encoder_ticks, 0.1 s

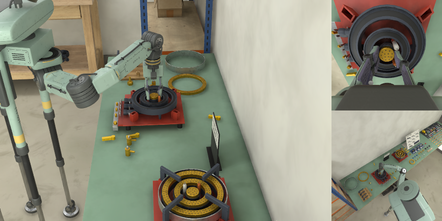R joints 48 103 -74 108 107 -102 -41, 673 61 109, 0 -1 -100, 97 25 0, 38. Torso joints 618. Base. Camera 1028 -1371 1005, -17 81 -56, 98 20 -1
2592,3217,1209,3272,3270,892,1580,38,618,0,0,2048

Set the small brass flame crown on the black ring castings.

2592,3217,1209,3271,3270,892,1580,48,618,0,0,2048
